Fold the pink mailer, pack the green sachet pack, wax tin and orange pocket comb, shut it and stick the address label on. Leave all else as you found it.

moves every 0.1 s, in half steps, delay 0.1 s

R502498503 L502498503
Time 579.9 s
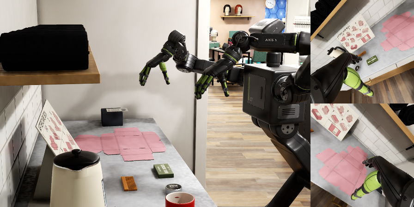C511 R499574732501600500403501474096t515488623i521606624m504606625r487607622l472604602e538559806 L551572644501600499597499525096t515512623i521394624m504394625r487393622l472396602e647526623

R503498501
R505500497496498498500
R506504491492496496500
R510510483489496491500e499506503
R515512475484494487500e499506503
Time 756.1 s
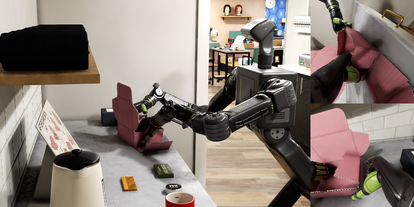C511 R476628765503564423401490489072t515487623i515606624m506544574r490540566l478539560e567631815 L484638712443580482530500405000t515457624i520444626m504447624r487450621l473451609e555599632

R496498498500496500500 Li499523490r501504498
R497498495
R497498495499496498500
R496498498
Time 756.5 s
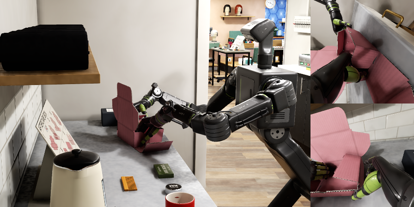C511 R475628765506564423402491485072t515487623i515606624m506544574r490540566l478539560e564630815 L484638712443580482530500405000t515457624i521444626m504447624r487450621l473451609e555599632

R495498496500496500500
R495498496502496499500
R495498496502496499500
R496498498
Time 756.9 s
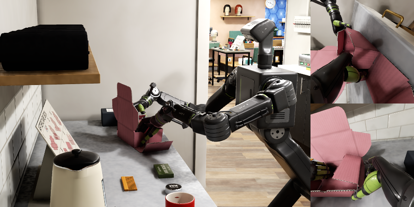C511 R474628764508564424402492482073t515487623i515606624m506544574r490540566l478539560e562629814 L484638712443580482530500405000t515457624i521444626m504447624r487450621l473451609e555599632

R498498497500498500500
R497498495499496498500t501501500
R497498495
R498498497500498500500
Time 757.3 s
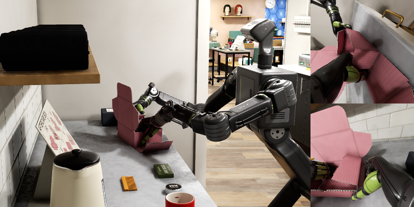C511 R473628764511564424402492479073t515487623i515606624m506544574r490540566l478539560e560628813 L484638712443580482530500405000t515456624i521444626m504447624r487450621l473451609e555599632

hold
Rt500502500
hold
Rt500502500
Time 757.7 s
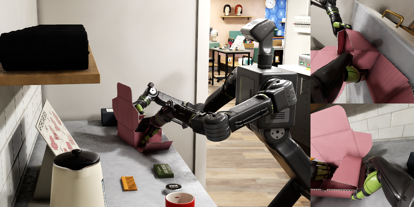C511 R473628763511564424403492479072t516488622i515606624m506544574r490540566l478539560e560628813 L484638712443580482530500405000t515456624i521444626m504447624r487450621l473451609e555599632

Rt500504501
hold
hold
hold
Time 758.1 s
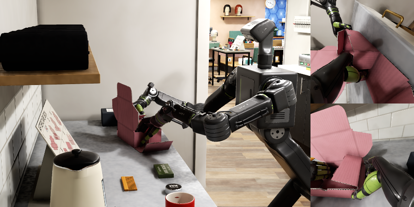C511 R473628763511564424403492479069t516490623i515606624m506544574r490540566l478539560e560628813 L484638712443580482530500405000t515456624i521444626m504447624r487450621l473451609e555599632

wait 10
Rt499501500
hold
hold
hold
Rt500502500 Lt506467481i499524489r501505498
hold
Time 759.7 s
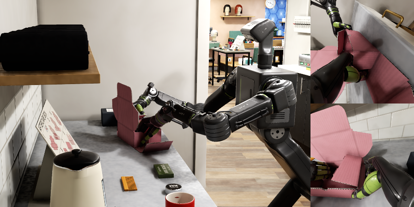C511 R473628763511564424403492479069t515491623i515606624m506544574r490540566l478539560e560628813 L484638712443580482530500405000t515456624i521444626m504447624r487450621l473451609e555599632

Rt500502501
hold
hold
Rt500501500
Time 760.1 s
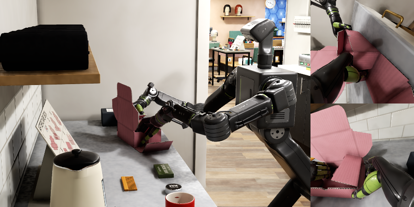C511 R472628763511564424403492479068t515492624i515606624m506544574r490540566l478539560e560628813 L484638712443580482530500405000t515456624i519444626m503447624r487451621l473451609e555599632

hold
hold
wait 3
R504492495490496510500 L506516498
R507488493477492516500 L506514498
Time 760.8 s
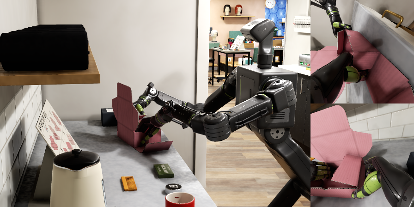C511 R473627763511563423403491478068t515492623i515606624m506544574r490540566l478539560e560628813 L484638712443580482530500405000t515456624i519444626m503447624r487451621l473451609e555599632

R508490487471488515500 L506512498
R509492482472484509500 L506510498
R511498478480480499500 L506508498
R512502475492478491500t500499500i502497501 L506506498
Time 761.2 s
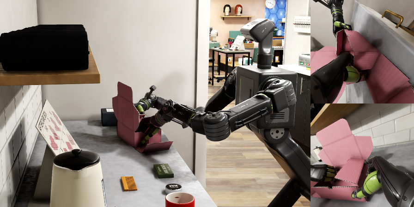C511 R474625761515546413407478472070t515492623i513610621m506544574r490540566l478539560e560631808 L484638712444581482530500405000t516456624i518443626m504448624r488452620l473451609e555599632

R512502475511484495500t500496500i503494503
R511500478528490502500i504491504
R511500480538494506500i505487506
R510502479538496506500t500499500i505484507
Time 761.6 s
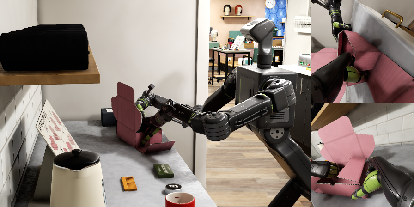C511 R475625760519556419408482466076t515488623i512615619m506544574r490540566l478539560e558629809 L484638711444581481531499405000t516457624i518443626m504449624r488454619l473451609e555599632

R510504479538496506500i506483507 Lt504466481m501505497r500500501
R511506478538494506500i506485506
R511508478538494506500i507486505
R512510475534494504500i508486505 Lt503466481i501524489r500502499
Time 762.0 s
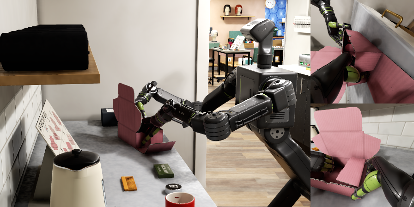C511 R475625759513576437408485464073t515488623i512607623m506544574r490540566l478539560e557625813 L484638711445581481532499405000t517457624i518443626m504449623r488454620l473451609e555599632

R511512478523492501500
Ri509486505 Lr500501500
Lt502466481m500505498r500499501
R511514480i510486505
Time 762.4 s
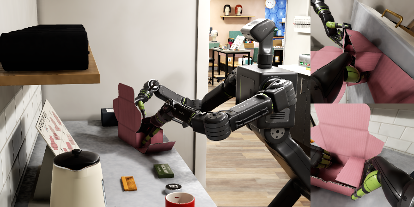C511 R475625759508584446408486463073t515488623i512607623m506544574r490540566l478539560e556623814 L484638711444581481532499405000t517458624i520444626m504449623r488455620l473451609e555599632

R511514480503492493500
R508512487494496495500i510485505
R507510495485502496500i510485505
R504508499482506495500
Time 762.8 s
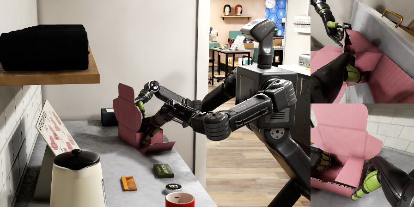C511 R474625759507582443407484466072t515488623i515605624m506544574r490540566l478539560e557624814 L484638711445581481532499405000t517458624i520444626m504449624r488454621l473451609e555599632

R502504503481508496500i507489503
R500500507480510499500
R500498510481510501500t499502501i503495502
R499500506488506501500t499503501i500499500
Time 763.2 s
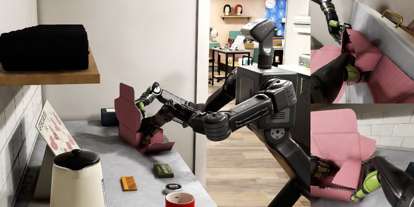C511 R474625761502572430404481478069t516485622i523596627m506544574r490540566l478539560e561628814 L485638711444581481531499405000t517457624i520444626m504449624r488454621l473451609e555599632

Rt499503501i498502499
Rt499504501i497505498 Lt501466481
Ri497508497
Ri497510497
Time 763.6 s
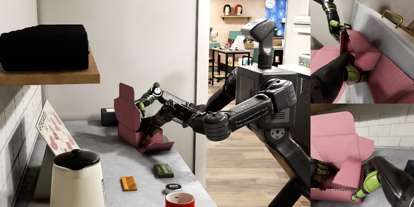C511 R473625761500569428404480480067t515487623i520595627m506544574r490540566l478539560e563629814 L485638711444581482531500405000t516457624i520444626m504448624r488453621l473451609e555599632

Ri497510497
R502498499t501502501i498509497
Ri498504498
hold
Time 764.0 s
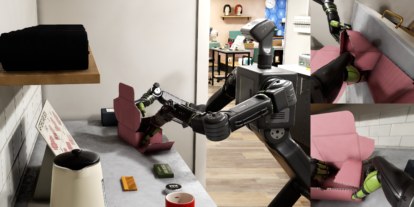C511 R473625761501569428404480480071t514489623i517606624m506544574r490540566l478539560e563629814 L484638712444581482531500405000t516457624i520444626m504448624r488453621l473451609e555599632

R502498499498500501500t501501500i499500500
R504496502488498503500i499500500
R505494504475494505500t501500500
R507496500472488505500 Lt500467482r501502499
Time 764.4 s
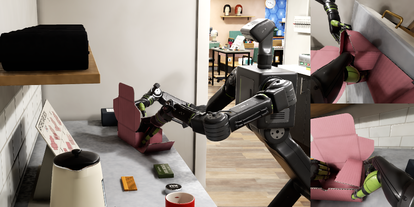C511 R474625762501565424405477480070t515489623i516606624m506544574r490540566l478539560e564630813 L485638712444581482531500405000t516457624i520444626m504448624r488453621l473451609e555599632

R509498492475482502500t501499500
R509500482482480498500t500499500
R511502473492480496500 Lr500503498
R512502472508484497500
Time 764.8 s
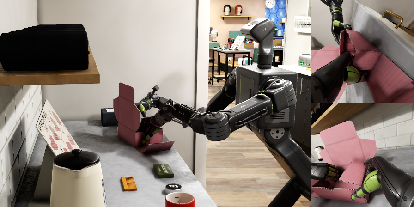C511 R476624759511551415408473472072t516487623i515605624m506544574r490540566l478539560e563633809 L484638712444581482530500405000t516457624i520444626m504448624r488453621l473451609e555599632

R510502476521490498500
R509502482529496500500
R508504483533498499500
R507506486536500502500
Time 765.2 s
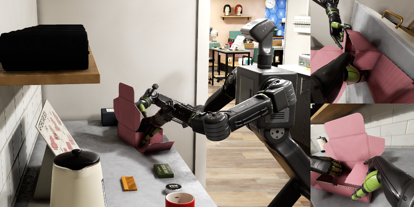C511 R478625756516564425410479463073t515487623i515606623m506544573r490540566l478539560e560630810 L484638712444581482531500405000t516457624i520444626m504448624r487453621l473451609e555599632

R505506489535502505500
R504506492533504506500m499499502
R503504493532504505500
R501502494533502506500m500500501
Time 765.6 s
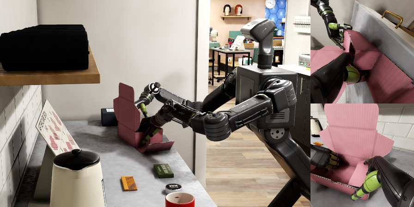C511 R478627754513581443410486459072t515487623i515606623m506543574r490540566l478539560e558625813 L485638712444581482530500405000t516457624i520444626m504448624r487453621l473451609e555599632

R501500497532502507500
R501500497519502504500i500499500
R502500499i500498500m500500499
Ri499497500
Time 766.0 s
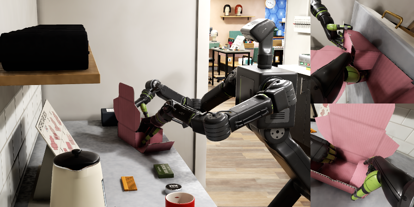C511 R478628754509591459410490458072t515487623i516606623m506543575r490540566l478539560e555622814 L485638712444581482530500405000t516457624i520444626m504448624r487453621l473451609e555599632

Rt499502500i499496501
R502498499501500502500i499495502
Rt500501500i499493502
Rt500499500i499493502
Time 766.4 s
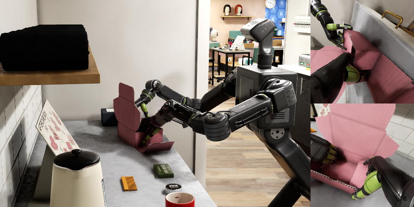C511 R478627754508591459410489458069t515489623i515603624m506543574r490540566l478539560e555622814 L485638712444581482530500405000t516457624i520444626m504448624r487453621l473451609e555599632

Ri499493501
Ri499495501
Ri500496501
Rt501501500i500497501
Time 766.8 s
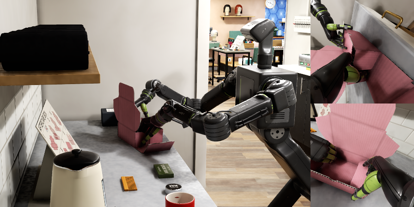C511 R478627754508591459410489458068t515487623i515597626m506543574r490540566l478539560e555622815 L485638712444581482530500405000t516457624i520444626m504448624r487453621l473451609e555599632

Ri500497501 Lt499467482m501506496r501504498
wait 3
Ri500499500
hold
Ri499500500
Ri500501499
hold
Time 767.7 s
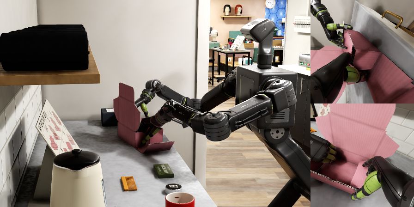C511 R478627754508591459410489458067t515488623i515595626m506543574r490540566l478539560e555622815 L485638712444581482530500405000t516457624i520444626m505448624r487453621l473451609e555599632

hold
Ri499501500
Ri499500500
hold
Ri499499500
Ri499498501
hold
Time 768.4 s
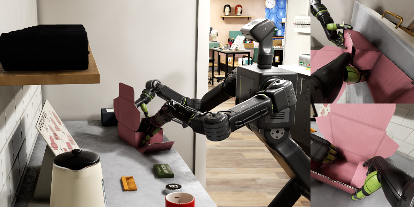C511 R478627754508591459410489458067t515488623i516596625m506543574r490540566l478539560e555622815 L485638712444581482530500405000t516457624i520444626m505448624r487453621l473451609e555599632

Ri500497501
Ri500498500
hold
Ri499500500
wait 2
R498500501514500500500
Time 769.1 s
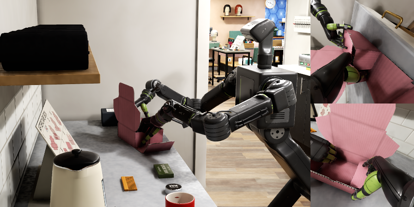C511 R478627754508591459410489458066t515488623i515595626m506543574r490540566l478539560e555622815 L485638712444581482530500405000t516457624i520444626m505448624r487453621l473451609e555599632

R498502504528500502500i500501499
R498500504533498506500i500502499
R498500504533498506500
R498500504533496506500t499500500i499501500
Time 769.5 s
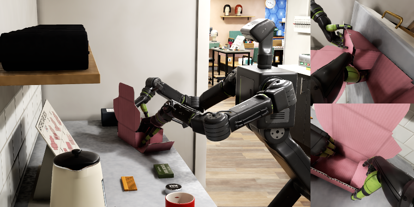C511 R477628756505597478411495455067t516488623i516596626m506543574r490540566l478539560e552619814 L485638712444581482530500405000t516457624i520444626m505448624r487453621l473451609e555599632

R498502504532496507500i499500500
R497502507532494507500i498499500
R497504507532494507500
R501510504523496506500i498498500 Lt499468482r502506497
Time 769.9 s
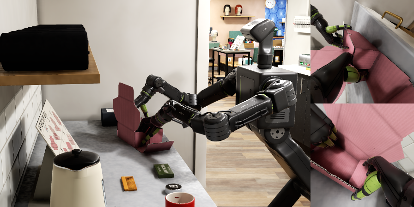C511 R476629758500600502413501451068t515487623i517598626m506543574r490540566l478539560e548615813 L485638712444581482530500405000t515457624i520444626m505447624r487452621l473451609e555599632

R505516504514500503500i497497500
R507518503511500502500t500501501i498497501
R508518502511500505500i499496501
Ri499496501
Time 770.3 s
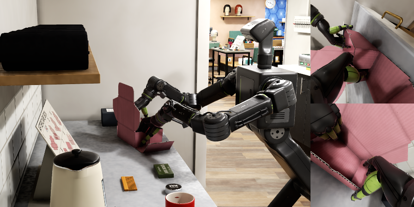C511 R477631759495599514414503450069t514486622i515598626m506543574r490540566l478539560e548614813 L485638712444581482530500405000t515457624i520444626m505447624r488452621l473451609e555599632

hold
Rt501503501
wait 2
Rt501503501
Ri499497500
Ri499498500
hold
Rr499500499
Rt501503500
Rt501504501 Lt499468483r501507496
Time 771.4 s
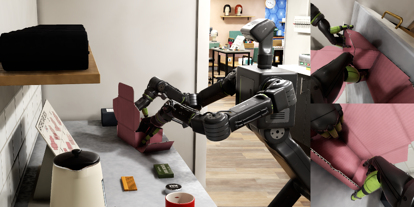C511 R477632759494599515414502450067t515488623i515597626m506543574r490540566l478539560e548614813 L485638712444581482530500405000t515457624i520444626m505447624r488452621l473451609e555599632

R503508498
Rt500502500i499497500
Rt500503500r500500499
Ri499497501
hold
Ri499497501
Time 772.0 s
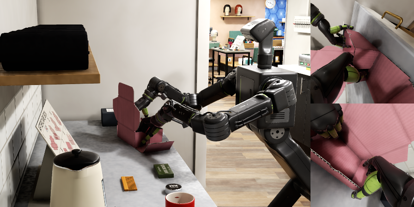C511 R477632759494599515413502450063t516492623i515596626m506543574r490541566l478539560e548615813 L485638712444581482530500405000t515457624i520444626m505447624r487452621l473451609e555599632

hold
Ri499498500 Lr502508496
Ri499499500r500499500
hold
Ri499500500
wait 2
Ri499501499
hold
Ri499502499
Rr500500499
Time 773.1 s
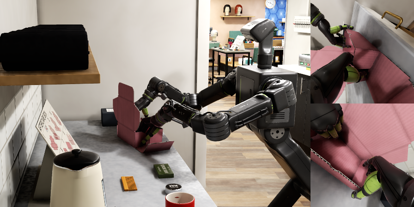C511 R477632759494599515413502450062t515493623i515597626m506543574r490540566l478539560e548615813 L485638712444581482530500405000t515457624i520444626m505447624r488452621l473451609e555599632

Rt499501500i499501500
hold
Ri499500500
hold
Ri499499500
R503510498504502499500
R503514498512504504500
R503516498519504506500
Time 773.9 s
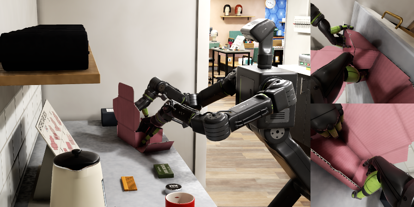C511 R477632759493598518413502451062t515493623i516597626m506543574r490540566l478539560e548615813 L485638712444581482530500405000t515457624i520444626m505447624r488452621l473451609e555599632

R503516498519502506500t501500500
R503516498518502505500
R503516498518502505500
R502516499516502506500t502501500i498498500
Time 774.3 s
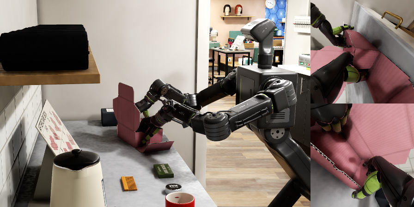C511 R476633760486594532412503453063t515492623i516597626m506543574r490540566l478539560e547615812 L485638712444581482530500405000t515457624i520444626m505447624r488452621l473451609e555599632

R502514499513502505500
R503514498512504504500
R502514499515504504500r499499499
R502514499i497497501
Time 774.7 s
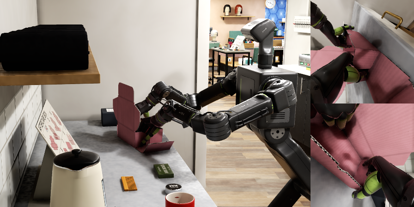C511 R476633760482590539411502454063t515493623i517597626m506543574r490540566l479539560e547615811 L485638712444581482530500405000t515457624i520444626m505447624r488452621l473451609e555599632

R502514499507502500500t503500501i496496501
hold
Rt504501501
Rt505502500i496497499
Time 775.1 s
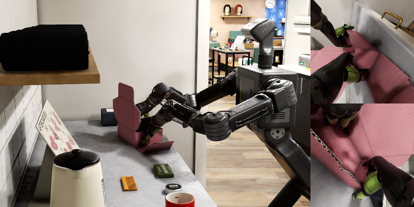C511 R476633760480588543412503453065t514490623i517597626m506543574r490540566l478539560e546615810 L485638712444581482530500405000t515457624i520444626m505447624r488452621l473451609e555599632

Ri495498500 Lm499506497r502509495
Ri495498499
Rt504500500
Rt503500500i495499499 Lt500468483m501504499r500507496
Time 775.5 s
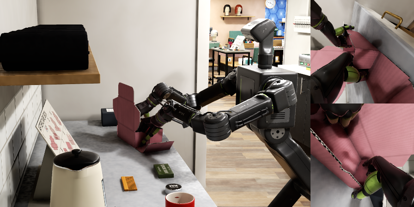C511 R476633760480588543412503453064t516491622i517597626m506543574r490540566l478539560e546615810 L485638712444581482530500405000t515457624i520444626m503447624r489452621l473451609e555599632

Ri494499500
Ri494498500r499500500
Lm500505497r502509495
hold
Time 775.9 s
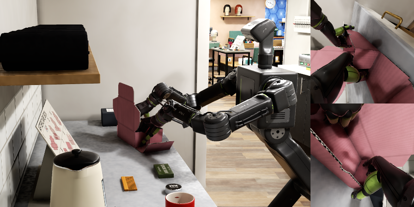C511 R476633760480588543412503453064t517491622i516597626m506543574r490540566l478539560e546615810 L485638712444581482530500405000t515457624i520444626m504447625r487452621l473451609e555599632

hold
Rr500501500
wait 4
Rr499500501
hold
Ri496499500
hold
hold
Ri497500499r500500501
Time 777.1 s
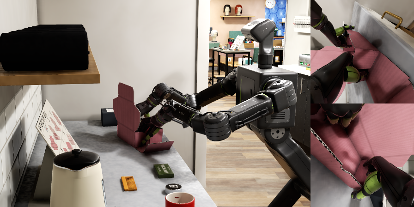C511 R476633760480588543412502454064t517491622i515597626m506543574r490540566l478539560e546615810 L485638712444581482530500405000t515457624i520444626m503447624r488452621l473451609e555599632

hold
Ri497501499
hold
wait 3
Ri497500500
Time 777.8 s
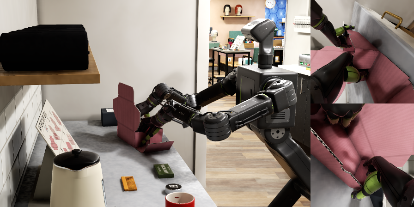C511 R477633760480588543411502454064t517491622i515597626m506543574r490540566l478539560e546615810 L485638712444581482530500405000t515457624i520444626m503447624r488452621l473451609e555599632

Ri498500500
R498514501
R498518501
R498522501503502498500
R499526503i498501499
R499528503
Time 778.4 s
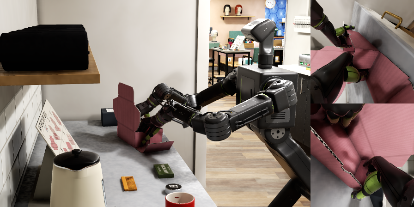C511 R476633760479587544411502454064t517491622i515597626m506543574r490540566l478539560e547615810 L485638712444581482530500405000t515457624i520444626m503447624r488452621l473451609e555599632

Ri498502499r499501500
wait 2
Ri498501499
Ri498501500r498500501
hold
